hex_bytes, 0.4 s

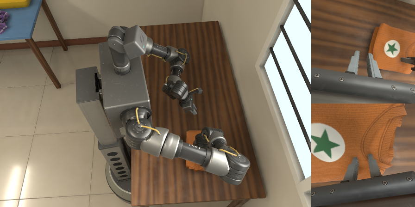R 180 1363 494, 0 100 0, 23 0 -97, 25. L 165 1245 727, 44 89 -8, -4 -7 -100, 20. Base. Camera 1427, -4 85 53, 100 4 0

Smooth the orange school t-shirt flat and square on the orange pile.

7F28017A7808807801C658007FB7FE800800800D1D800800800
